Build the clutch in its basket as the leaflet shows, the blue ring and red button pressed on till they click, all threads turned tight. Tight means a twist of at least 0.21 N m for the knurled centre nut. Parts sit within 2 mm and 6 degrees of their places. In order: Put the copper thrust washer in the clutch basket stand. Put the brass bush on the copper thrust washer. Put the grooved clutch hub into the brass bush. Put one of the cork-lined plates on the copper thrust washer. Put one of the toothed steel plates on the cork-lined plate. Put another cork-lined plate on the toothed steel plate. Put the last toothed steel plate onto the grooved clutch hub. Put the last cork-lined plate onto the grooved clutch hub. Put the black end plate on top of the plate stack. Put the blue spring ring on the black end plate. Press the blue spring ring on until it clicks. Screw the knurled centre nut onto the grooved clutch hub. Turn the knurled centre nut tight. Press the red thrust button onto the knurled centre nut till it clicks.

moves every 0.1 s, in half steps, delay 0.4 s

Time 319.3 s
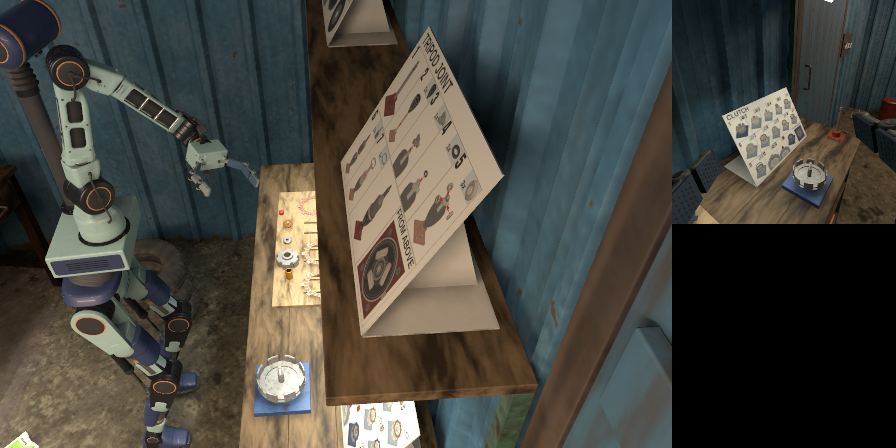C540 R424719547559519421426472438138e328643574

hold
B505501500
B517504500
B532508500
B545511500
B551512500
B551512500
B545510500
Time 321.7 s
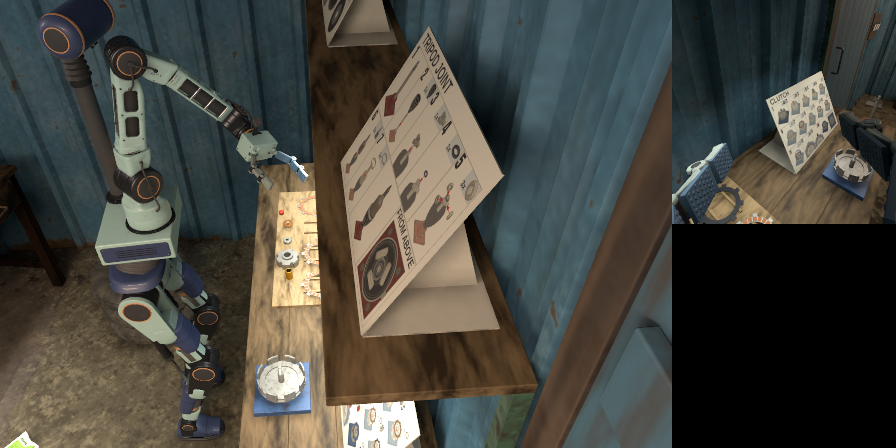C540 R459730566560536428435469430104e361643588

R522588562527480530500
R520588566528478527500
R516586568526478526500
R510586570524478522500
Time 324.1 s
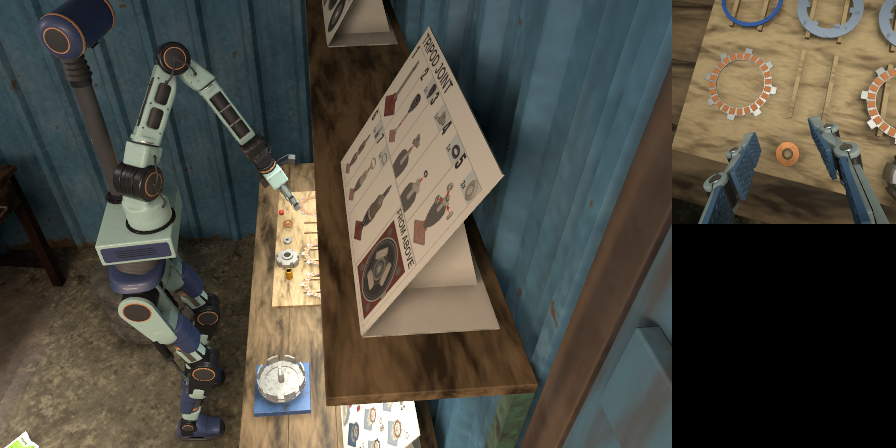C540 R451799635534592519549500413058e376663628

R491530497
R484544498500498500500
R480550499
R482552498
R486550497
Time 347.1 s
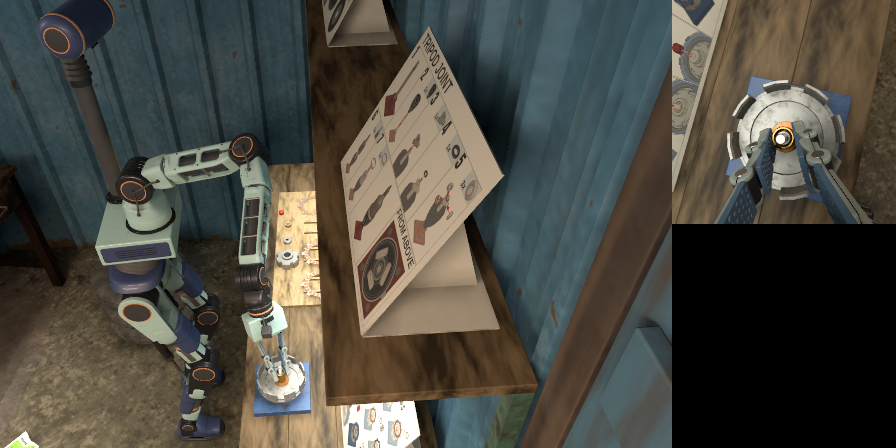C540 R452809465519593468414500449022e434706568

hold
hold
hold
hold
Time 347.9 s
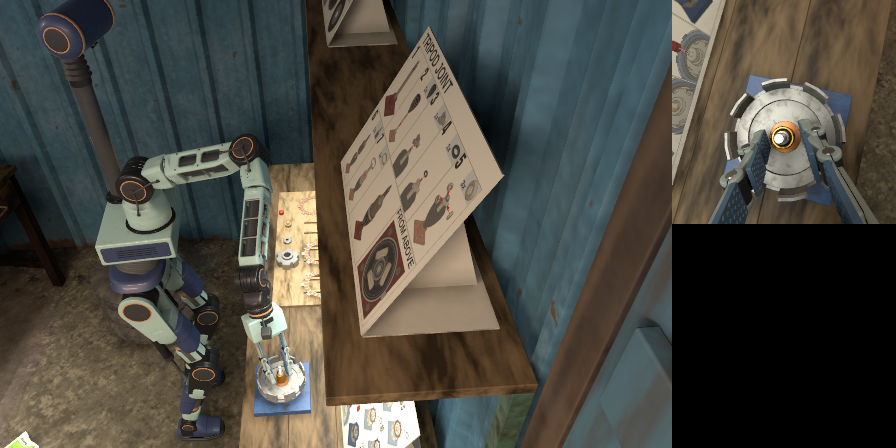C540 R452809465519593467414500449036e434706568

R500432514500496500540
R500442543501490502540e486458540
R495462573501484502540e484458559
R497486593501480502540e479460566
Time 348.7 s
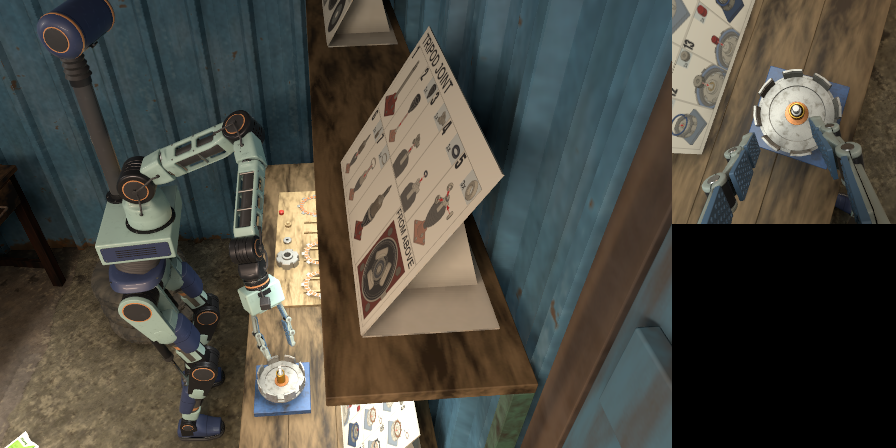C540 R452792480522593470420500440074e429691582

R496512608501476502500e467474562
R494512604501476502500e467480562
R494512604503476501500e464480557
R494512604503476501500e460478555
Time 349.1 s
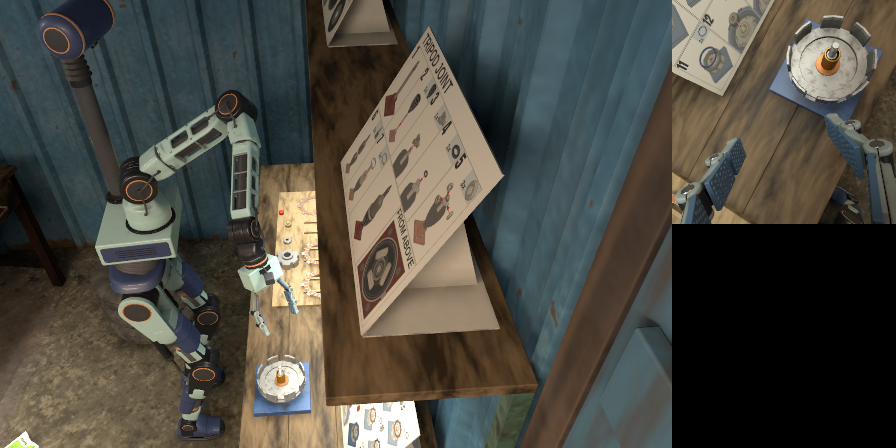C540 R451795506527593476434500425092e422684596

R494512604501476502500e458480556
R497512605501476502500e457484555
R495512606501476502500e453486552
R494510604502478499500e451488549
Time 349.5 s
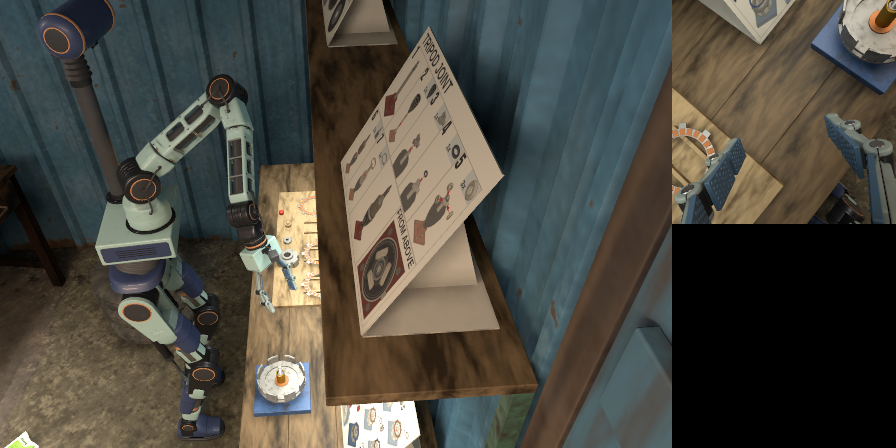C540 R450797527531593481447500415092e414679610

R495510606502476499500e449490550
R495512606500476500500e449492546
R494512604502476499500e449494543
R494512604502476499500e446496542
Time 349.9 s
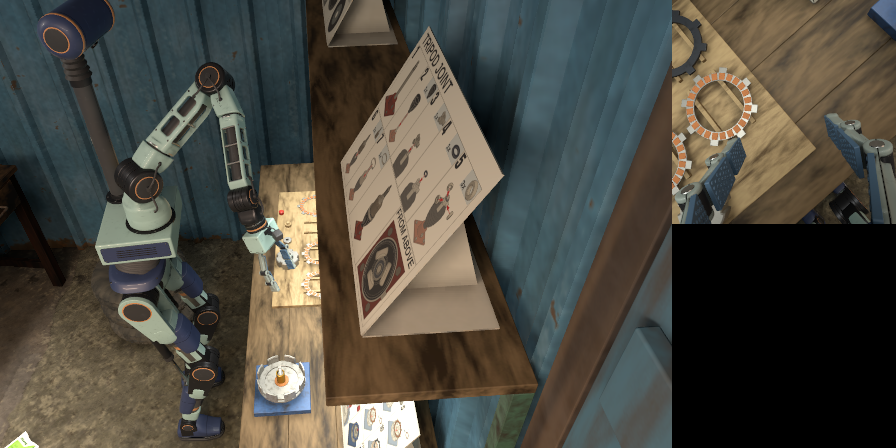C540 R449799550533593487463500407092e404676622

R495514601502478499500e451502539
R496528589502480499500e470518541
R497542564500484500500e490538543
R500544536
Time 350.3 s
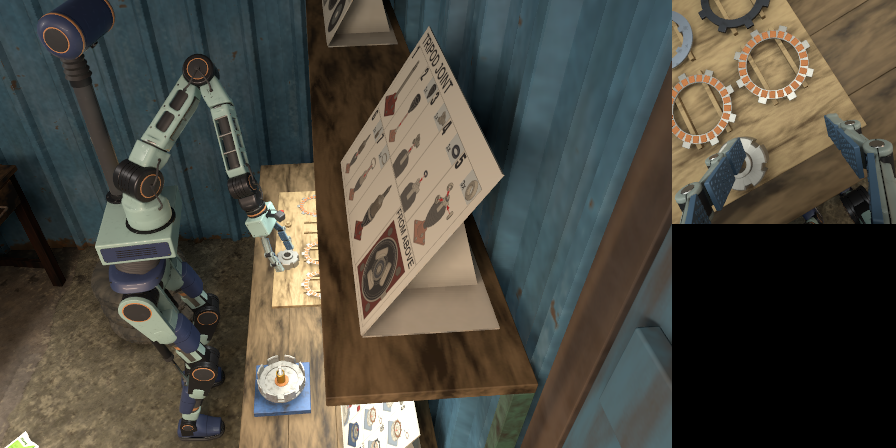C540 R448802573536593493480500402092e392675632

R499536513
R498520501
R500506500
R500500500
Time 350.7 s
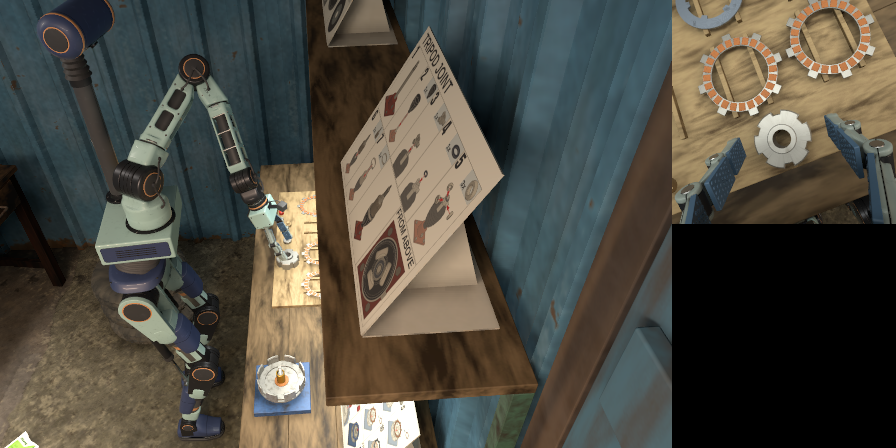C540 R448811588537593497491500400092e388681641

hold
R500502500500498500500
R500510500
R499520498500498500500
R500526500
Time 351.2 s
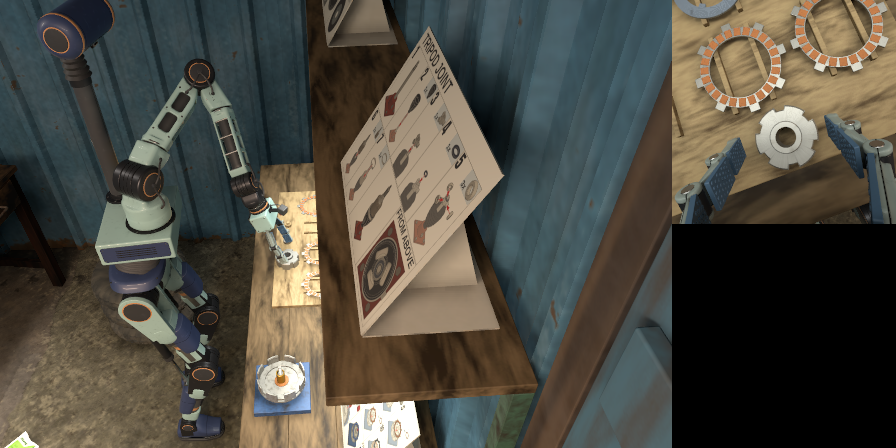C540 R448812588537593497492500400092e389684642

R500526500
R500524500
R500520500
R500512500
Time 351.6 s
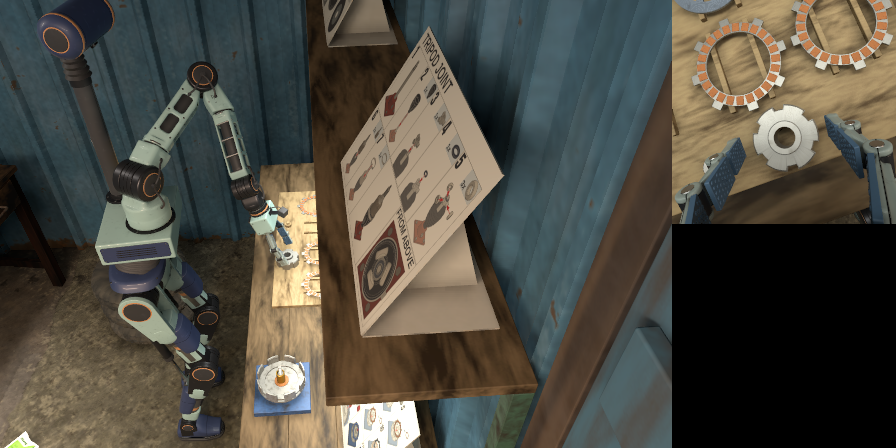C540 R448817588537593497493500400092e392689644

R500504500
hold
R500500500500500500471
hold
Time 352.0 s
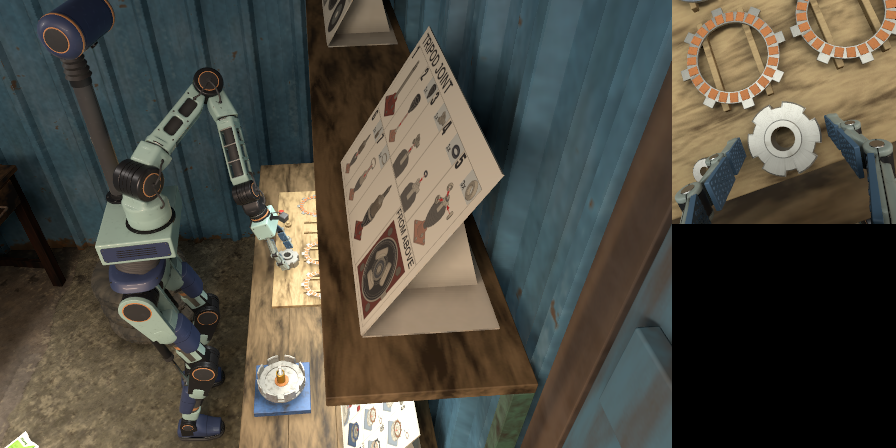C540 R448820588537593497493500400092e394693646

hold
hold
hold
hold
hold
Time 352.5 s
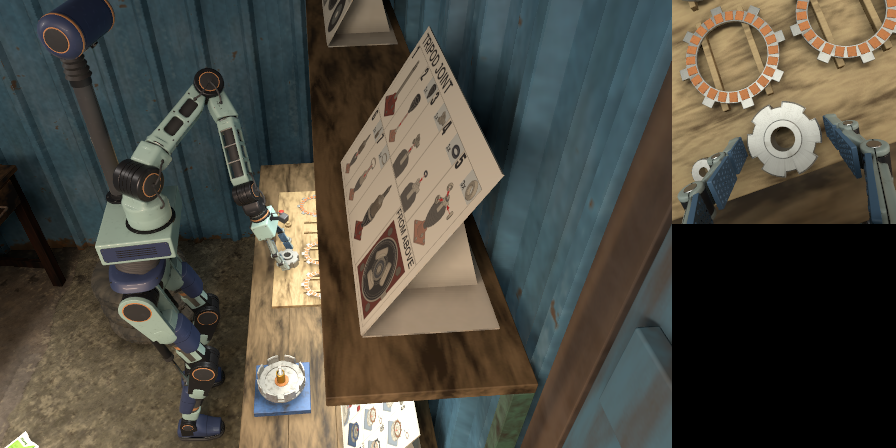C540 R448820588537593497493500400078e394693646

hold
R500480500
R501460497
R501444487e482444476
R501440473500502500500
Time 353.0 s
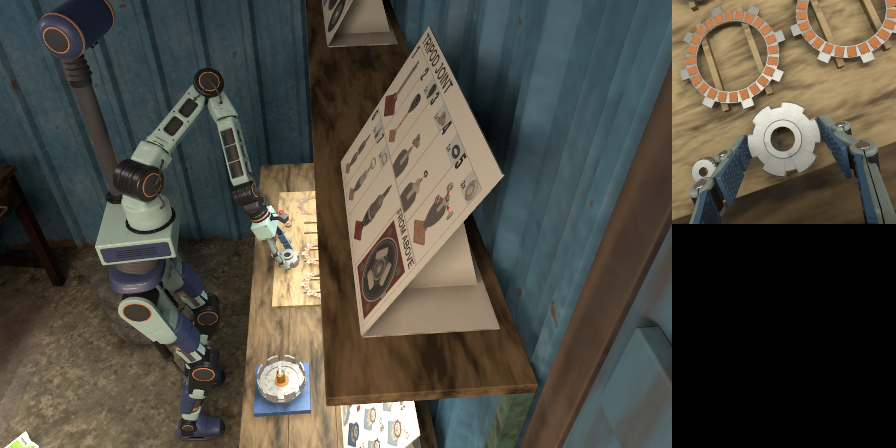C540 R448820588537593497493500400077e394693646

R503450446500506500500
R504464418500508500500
R505474401501510502500e552492452
R506478396501510502500e557500448
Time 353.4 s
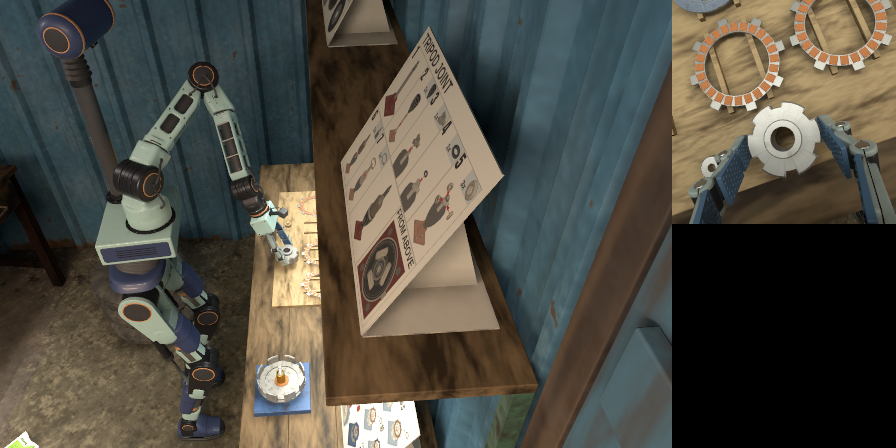C540 R448810585537593497492500400077e390682640

R505480399498510501500
R505480399498510501500
R504480397498510501500e550504441
R503480395499510498500e549508439
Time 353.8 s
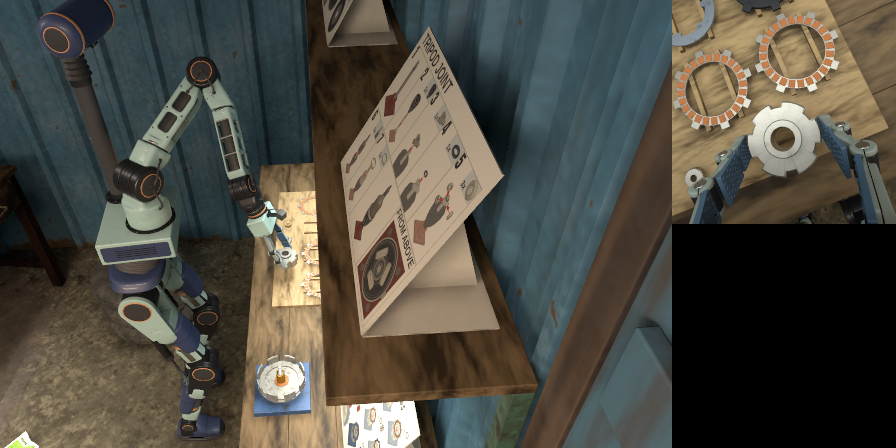C540 R449804568536593496487501401077e400679629

R504480397499510498500e545508437
R505480399497510499500e538508434
R504480397497510499500e535510434
R504478397499510498500e534512432
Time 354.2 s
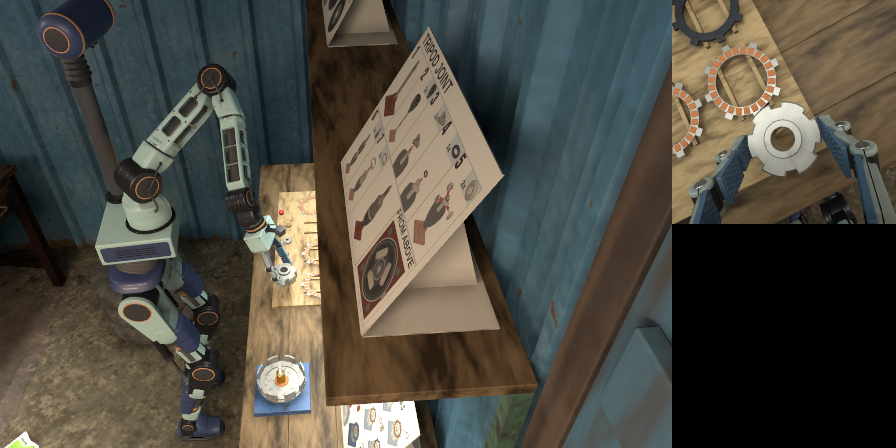C540 R449800545534594493479500402077e411680616

R505478399499510498500e532514431
R505478399499510498500e528514429
R505480399499510498500e524516427
R504480397499510498500e521516426
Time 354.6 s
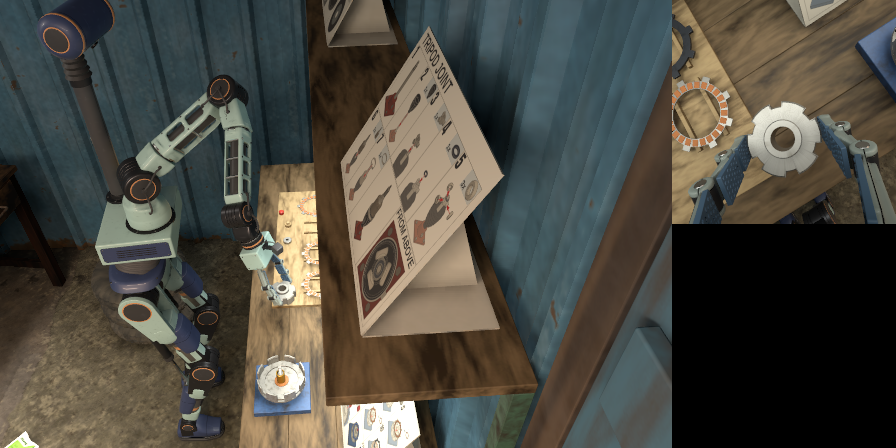C540 R450796523534594490472500404077e420682601

R505478399497510499500e516518430
R504478397496510498500e512518427
R505480401498510497500e509520427
R505482401498510497500
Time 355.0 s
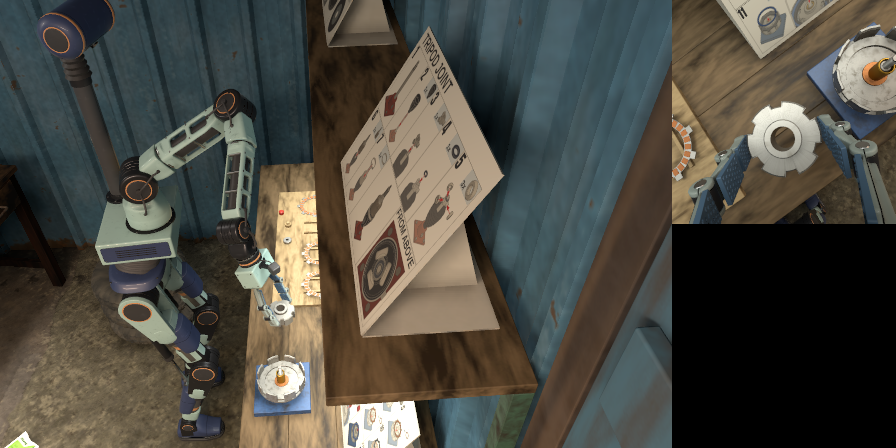C540 R451791497534593488465501406077e426685584

R504496411499508498500
R503510428499508498500
R502524460
R500528486
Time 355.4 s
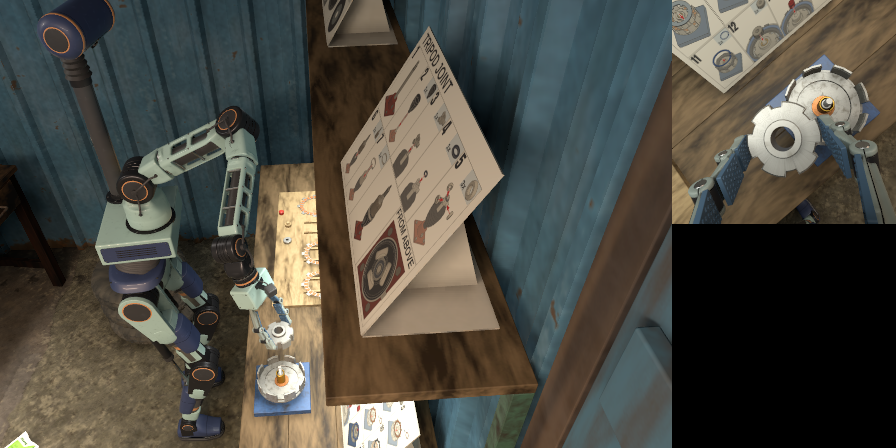C540 R451787475533593485458500409077e428690568

R500518500
hold
hold
hold
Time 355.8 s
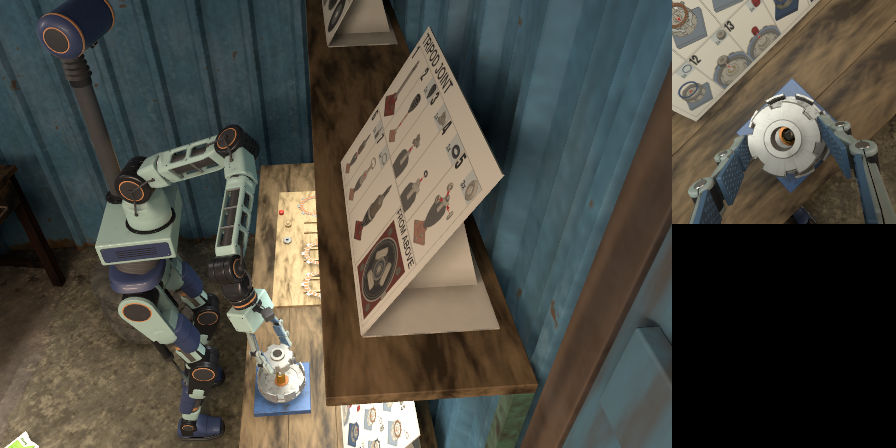C540 R452791464533593484455501411077e429695558

R499504503
R501512504
R499520503
R500526500
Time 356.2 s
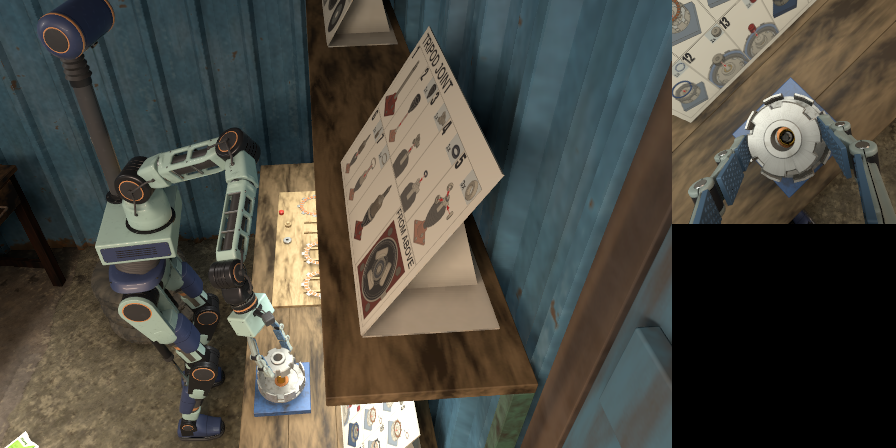C540 R452793464533593483455500411077e429695559

R500534500e508524495
R500538500
R498542501
R498540501
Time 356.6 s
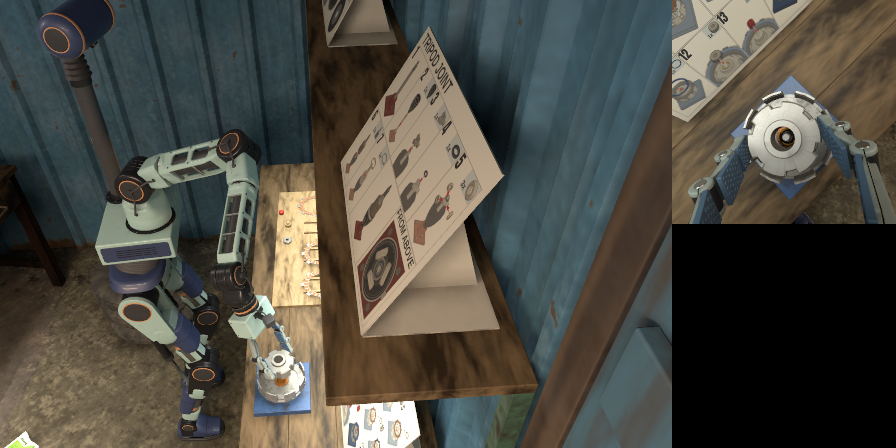C540 R452797465533593483455500411077e429697558

R498534501
R500524500
R500512500
hold
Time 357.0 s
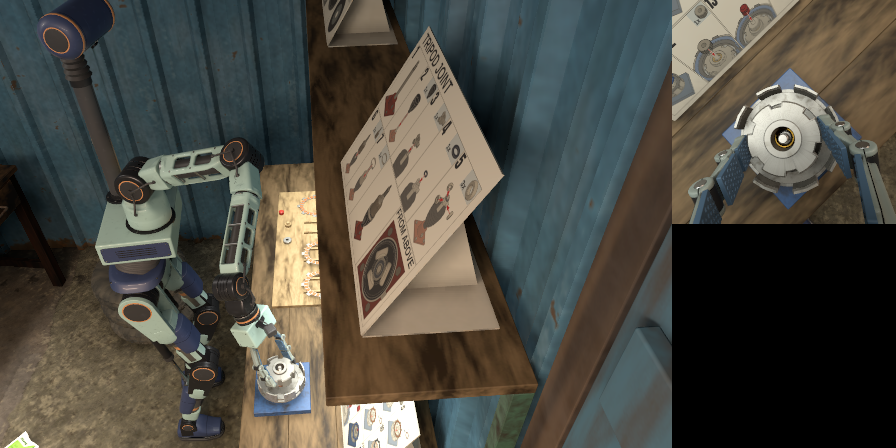C540 R452806465533593483455500411077e431703556

R498498501
hold
R500500500500498500510
R500500500500498500507
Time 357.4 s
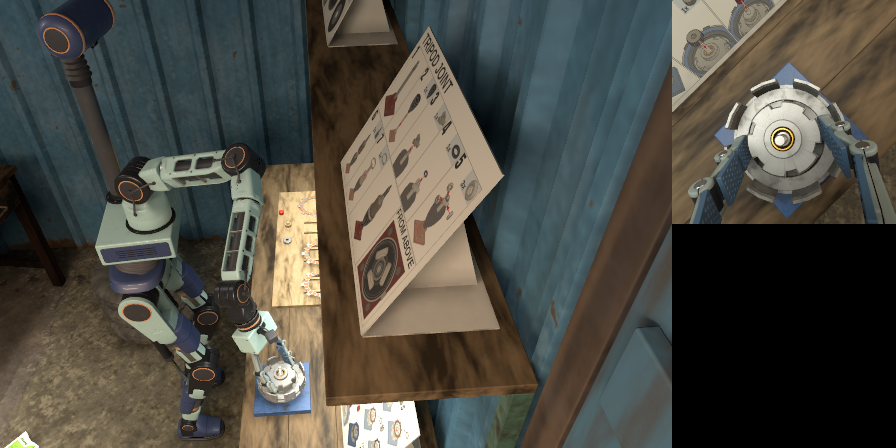C540 R452810465533593483455500411077e432705555

R500500500500500500500
hold
hold
hold
R498480501
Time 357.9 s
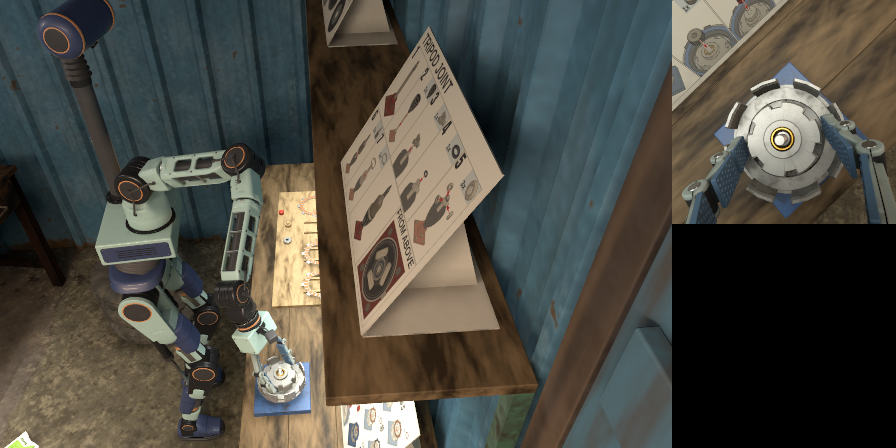C540 R452810465533593483455500411084e432705555

R498460501
R501440504
R503432515500498500540e493466526
R505440540501492502540e492462543
R507458569501486502540e491460556
